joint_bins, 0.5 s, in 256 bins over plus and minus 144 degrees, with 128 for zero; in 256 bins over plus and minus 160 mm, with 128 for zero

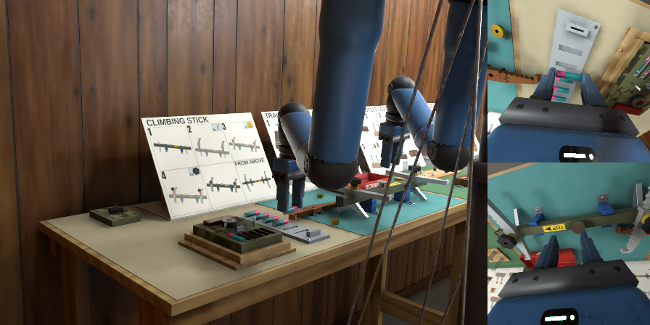R joints 35 -1 122 0 -111 -35, 378 -425 965, 15 -10 -98, 2 99 -10, 42. L joints -35 6 101 0 -107 40, 402 -8 893, 0 0 -100, -9 100 0, 50. Torso joints 749. Base. Camera -431 922 1226, 72 -67 -18, -67 -74 2

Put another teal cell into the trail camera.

128 128 128 128 128 128 113 137 119 143 128 125 151 124 128 128 128 128
